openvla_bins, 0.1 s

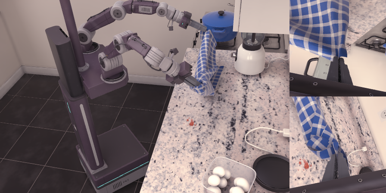R 234 -49 1460, 74 42 52, 67 -35 -66, 5. L 338 -386 1871, 91 40 9, 20 -63 75, 2. Camera 1139, -10 -78 -62

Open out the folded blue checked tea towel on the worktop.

127 128 128 142 133 130 0 128 127 129 128 128 128 11
